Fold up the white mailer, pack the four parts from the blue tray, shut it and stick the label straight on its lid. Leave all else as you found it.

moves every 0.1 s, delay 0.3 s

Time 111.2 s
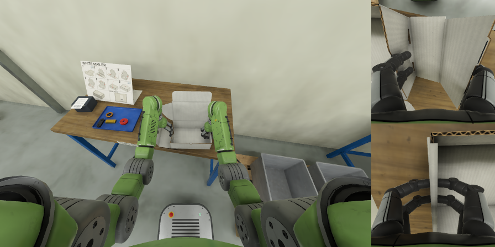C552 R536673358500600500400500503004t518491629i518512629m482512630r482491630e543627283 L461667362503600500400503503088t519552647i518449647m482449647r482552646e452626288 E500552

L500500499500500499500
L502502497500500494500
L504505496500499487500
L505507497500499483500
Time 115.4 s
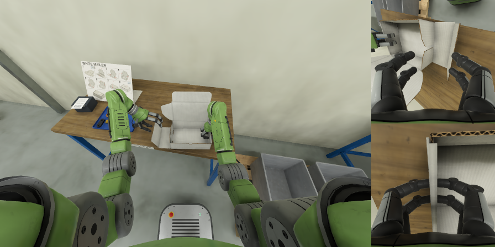C552 R536674358500600500400500503004t518491629i518511629m482511630r482491630e543628283 L449650362557582499418557501062t519540646i518463646m482463646r482537646e434619290 E500552

L519525498
R503500499500500502500 L516522498
L515517498
R500500499 L515512499
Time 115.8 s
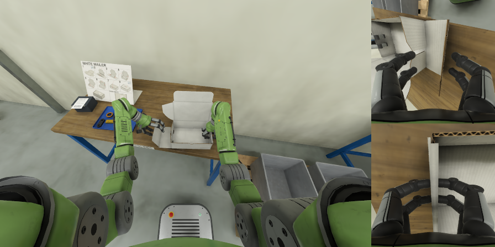C552 R538673358493600500400493503004t518491629i518511630m482512630r482491630e545628282 L455662361557582498418557501070t519543647i518457647m482457646r482543646e437625288 E500552

L514506499
R500500499500500500500 L514500499t500503500i500497500m500497500r500503500
R499500499500500498500 L511494499t500503500
R496500499500500496500 L510489498t500502500i500497500m500497500r500502501
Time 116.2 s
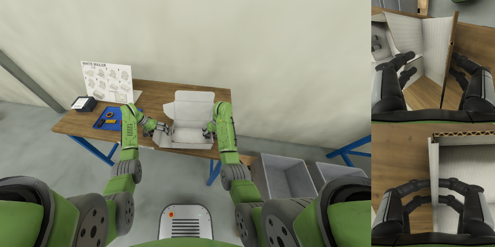C552 R538674358492600500400492503004t518491629i518511630m482512630r482491630e546628283 L462671361557582498418557501070t519543647i518457647m482457646r482543646e440629287 E500552

R493500499500500495500 L510486498t500502500i500496500m500496500r500502501
R493500499500500495500 L511485499i500496500m500496500
R494500498500500497500 L513486499t499500500i500495500m500495500r500500501
L514488498i500496500
